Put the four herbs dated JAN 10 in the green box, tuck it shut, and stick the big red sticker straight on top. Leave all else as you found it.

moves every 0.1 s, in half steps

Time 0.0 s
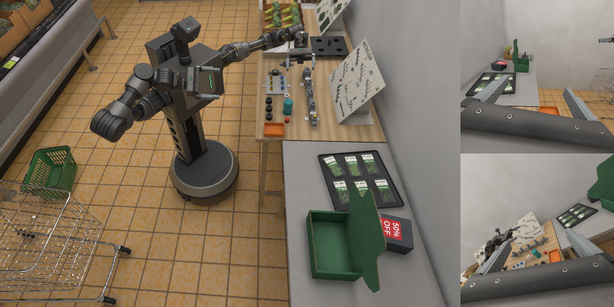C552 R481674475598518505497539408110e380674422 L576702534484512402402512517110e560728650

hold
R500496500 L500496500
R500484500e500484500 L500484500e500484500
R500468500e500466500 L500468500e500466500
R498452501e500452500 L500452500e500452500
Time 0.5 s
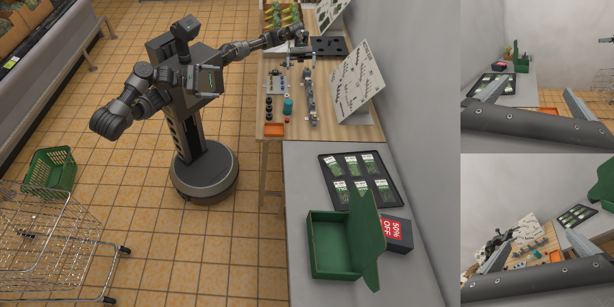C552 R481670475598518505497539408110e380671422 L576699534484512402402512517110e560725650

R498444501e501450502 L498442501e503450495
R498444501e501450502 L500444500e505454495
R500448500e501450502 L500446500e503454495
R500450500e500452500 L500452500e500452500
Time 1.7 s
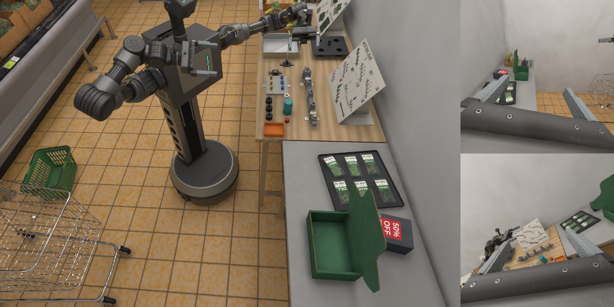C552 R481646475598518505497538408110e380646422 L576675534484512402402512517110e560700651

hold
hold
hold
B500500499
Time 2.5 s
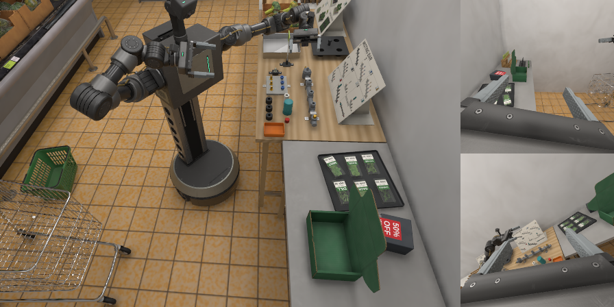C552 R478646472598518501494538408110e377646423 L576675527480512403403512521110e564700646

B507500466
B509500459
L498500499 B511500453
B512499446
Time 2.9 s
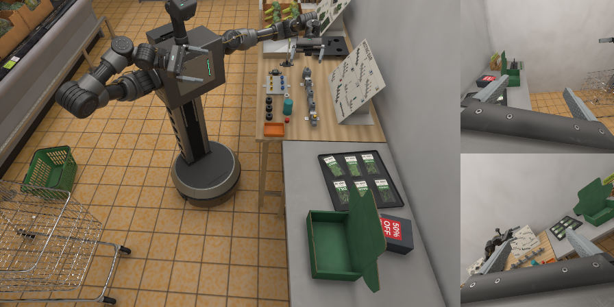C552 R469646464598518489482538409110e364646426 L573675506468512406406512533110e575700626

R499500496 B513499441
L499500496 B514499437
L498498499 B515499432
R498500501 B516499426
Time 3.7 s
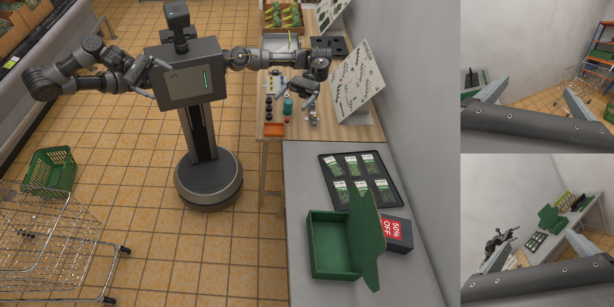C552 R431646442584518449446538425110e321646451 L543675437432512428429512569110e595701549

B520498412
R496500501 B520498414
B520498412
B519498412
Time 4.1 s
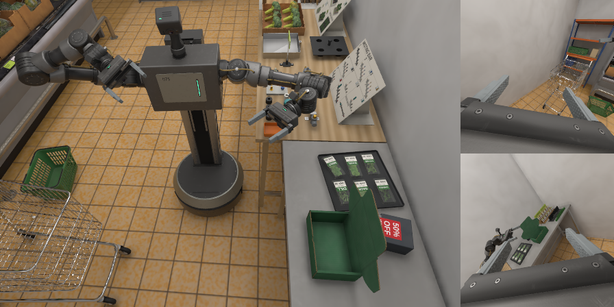C552 R405646438569518429429539441110e301646475 L512675405416512447448512585110e591701499

B519498415
B519498414
B519498417
B518498421
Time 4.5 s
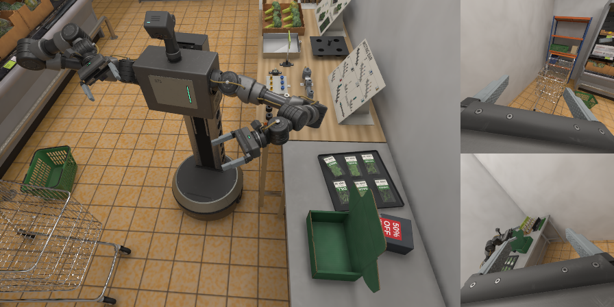C552 R380646440549518415417539460110e288646502 L476675382406512469471512595110e575701454

B518498423
B516498428
B515499432
B514499437
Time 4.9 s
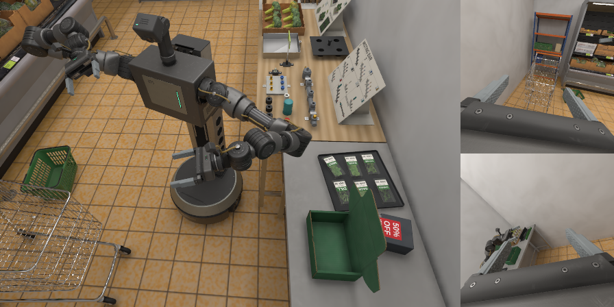C552 R360646447531518406410539478110e283646527 L441675370401512490491512599110e552701419

L502500501 B513499442
B512499446
B510499453
L502498501 B509499459
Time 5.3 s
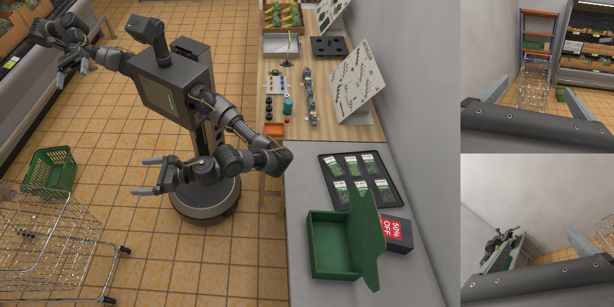C552 R347646454516518403408539492110e282646546 L416675366401512504506512599110e532701397

B507499466
B506499473
R502500499 B504499480
L502500499 B503499487
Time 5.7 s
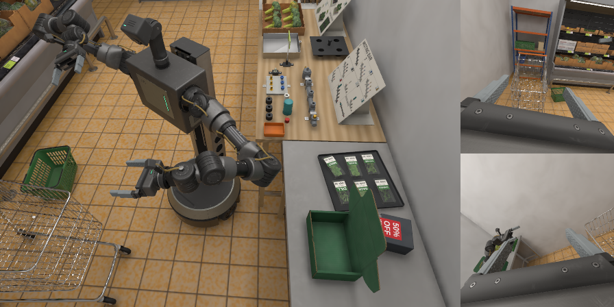C552 R341646458509518402408539498110e283646555 L403675365401512511513512598110e520700387

R503500497 L504500499
B502499501
B504499508
B508499515
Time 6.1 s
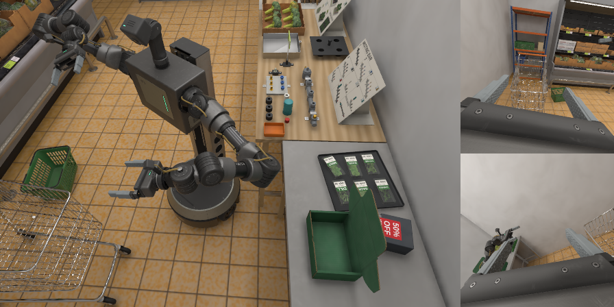C552 R341646457510518402408538498110e282646555 L404674365401512511512512598110e519700385

L499502498 B512499522
B516500529
R499500496 L501502498 B519500536
B522500542
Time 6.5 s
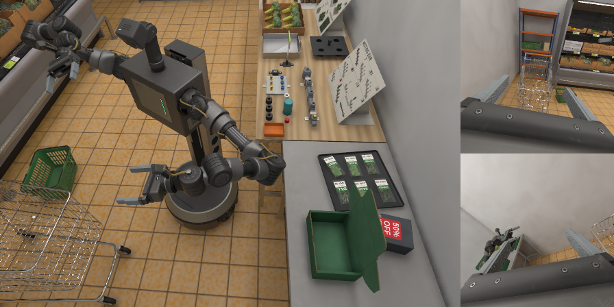C552 R341646445517518403408539491110e276646540 L411675358401512504505512599110e524700388

B525501547
B529501555
B532502561
B535502566
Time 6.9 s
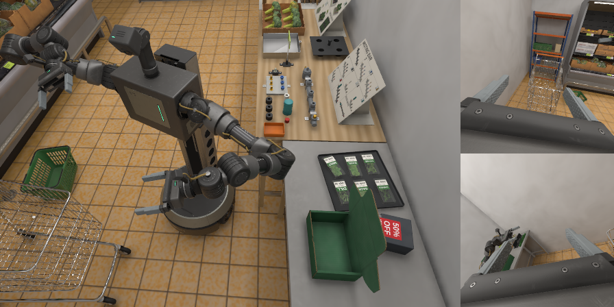C552 R344646424530518406410539478110e268646512 L426675348401512490491512599110e533700393

L501502498 B537503570
R504500499 L504500501 B540503573
B543504577
B545504579
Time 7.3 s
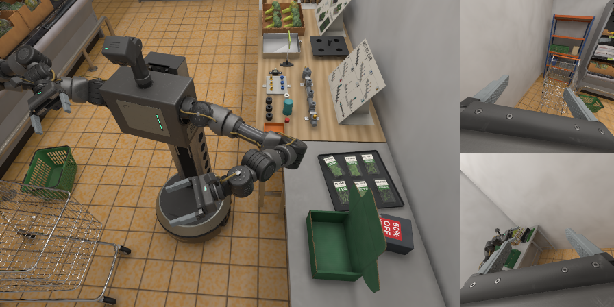C552 R355646397549518414417539461110e262646468 L450674338405512470471512595110e546700403

B547504583
B548505584
B551505587
L504500499 B551505586
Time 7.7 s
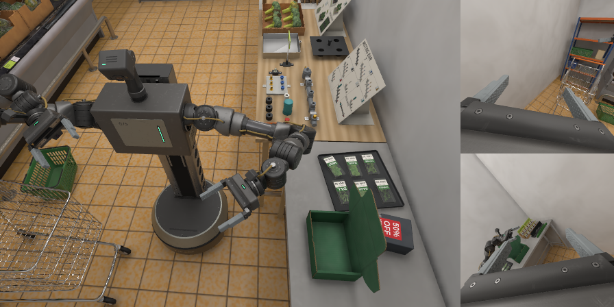C552 R374646367568518428428539442110e267646414 L481675333415512448450512586110e558700419

B553505587
R502500499 B553506588
B554506589
B554506588
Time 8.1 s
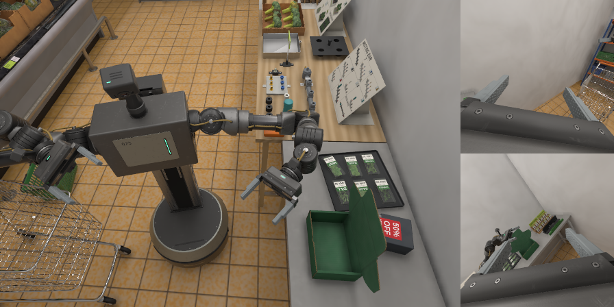C552 R403646340584518449446539425110e286646359 L514675335432512428429512569110e566700439

B554505586
B553505585
B552505586
B553506588
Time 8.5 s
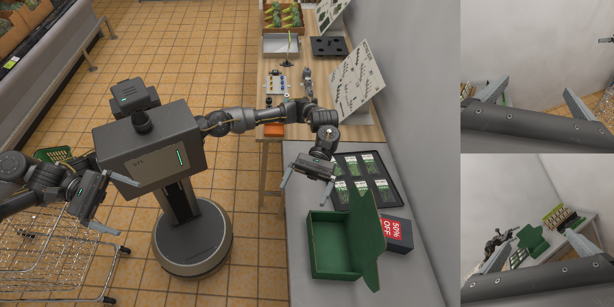C552 R436646322594518472467539414110e319646310 L545674346452512413414512549110e569700459

B552505584
B551505582
B549505579
B547505578
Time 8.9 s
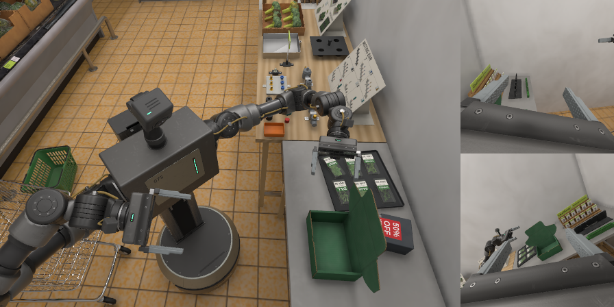C552 R472646313598518496489539408110e362646273 L572675363475512404404512526110e567700479

B545504573
B543504568
B541504565
B539504562
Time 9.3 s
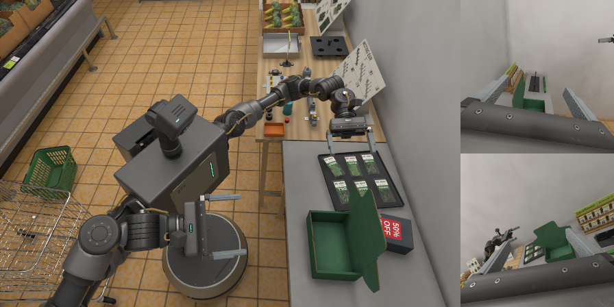C552 R504646313597518517509539408110e405646250 L591675383496512401401512505110e561700495

R498498501 B536503556
L498498501 B534503550
B530502544
L498498499 B527502539
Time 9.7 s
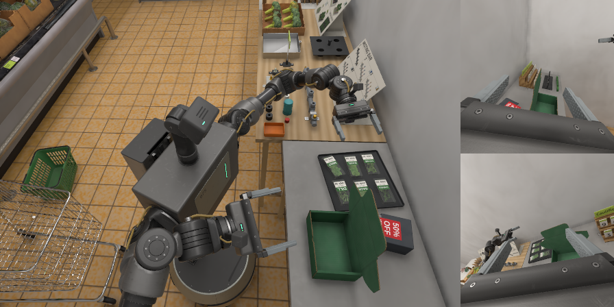C552 R528646318593518532523539411110e442646239 L602675401512512401401512489110e554700507

B524502533
B521501528
B517501523
R498500499 B514501519
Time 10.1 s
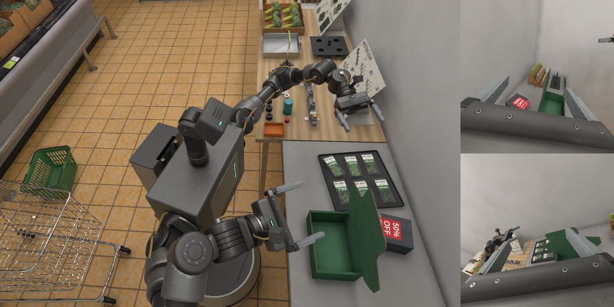C552 R541646321590518540531539413110e465646235 L608675411521512403403512480110e550700513

B511501516
R496500499 L498498499 B507501510
B503501505
hold
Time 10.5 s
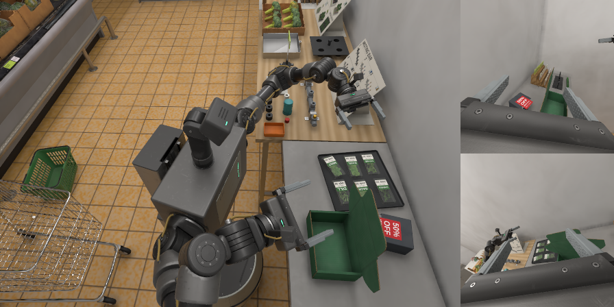C552 R545646322589518542533539414110e473646234 L610675413523512403403512478110e550700515

hold
hold
hold
hold
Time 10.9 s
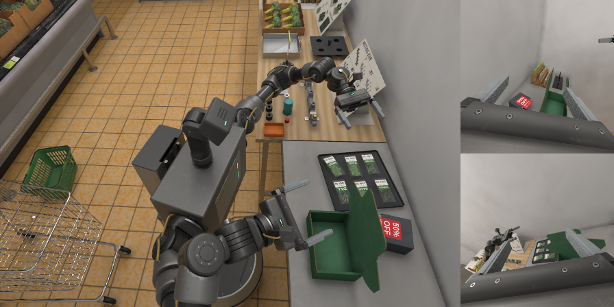C552 R545646323589518543534539414110e473646234 L609675414524512404403512478110e549700515

hold
hold
B500500500
B499500505
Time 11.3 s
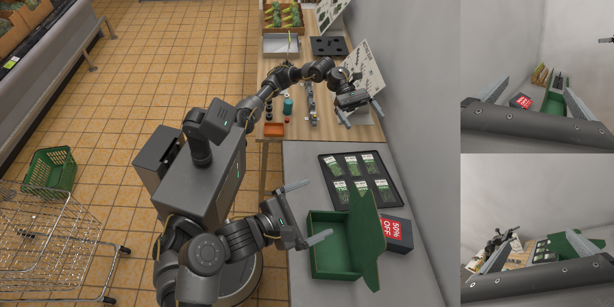C552 R545646323589518543534539414110e473646234 L609675414524512404403512478110e549700515

B497500518
B496500531
L497498505 B496500533
B498500519
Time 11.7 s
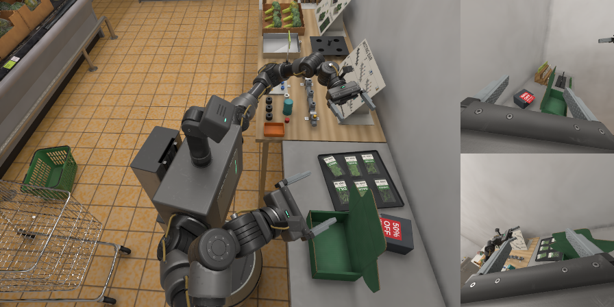C552 R547646330585518549540538417110e482646236 L605674426531511406405512471110e539700521

hold
L502500493
L502500491
hold
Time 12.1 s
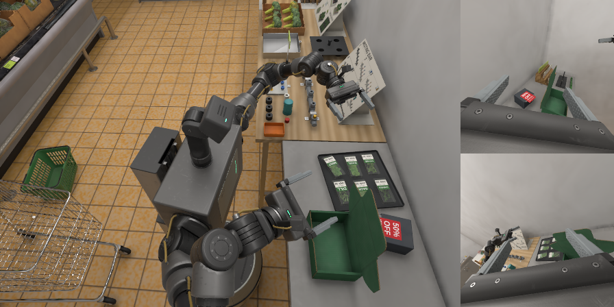C552 R548646329585518550540539417110e483646236 L605675425531512406405512470110e537700522

hold
hold
hold
hold
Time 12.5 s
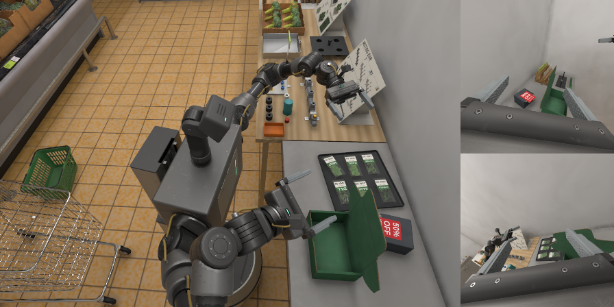C552 R548646330585518549540539417110e483646236 L605675426531512406405512470110e537700522

hold
hold
hold
L500502500
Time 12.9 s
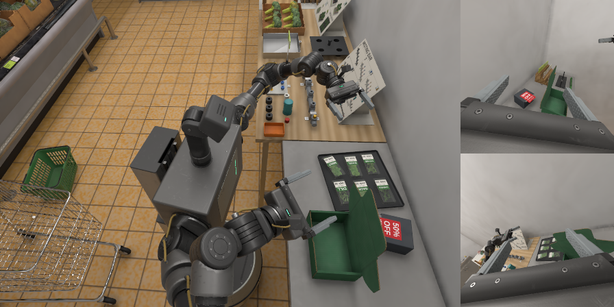C552 R547646330585518549540538417110e483646236 L605675426531512406405512470110e537700522

L503508497502500501500
L507516494503500503500
L511526493505500505500e505498497
L514538490506500507500e506492498
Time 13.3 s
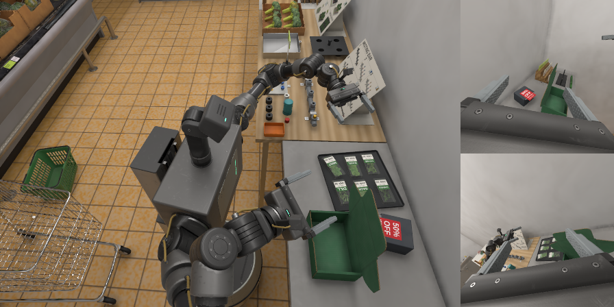C552 R548646330585518549540539417110e483646236 L607678424531515406405510471110e539701521

L516546490508498508500e507496496
L517558485511498510500e511500493
L517566485515498510500e518496491
L519576485518500512500e518494489
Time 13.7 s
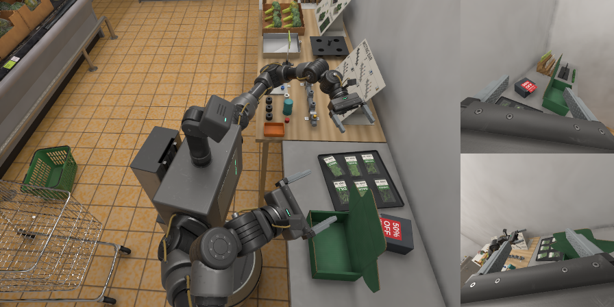C552 R547646330585518549540539417110e483646236 L610690422530524408405507470110e541700520

L517582487518500512500e518490491
L516590490520500513500e518492489
L513594494522498513500e520490490
L510598497526498514500e522488488
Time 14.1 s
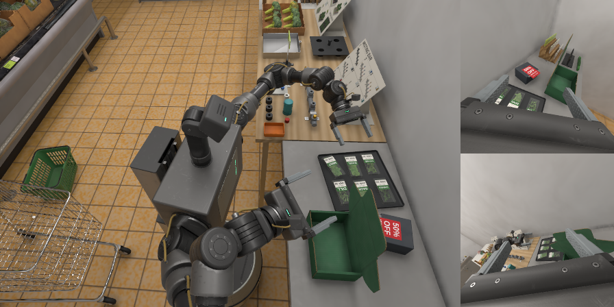C552 R547646330585518549540539417110e483646236 L613708420528539412404502471110e544698518

L507598502526498512500e518486491
L505598509528500513500e520482488
L502596516528500511500e514480490
L500594525530500511500e516476491
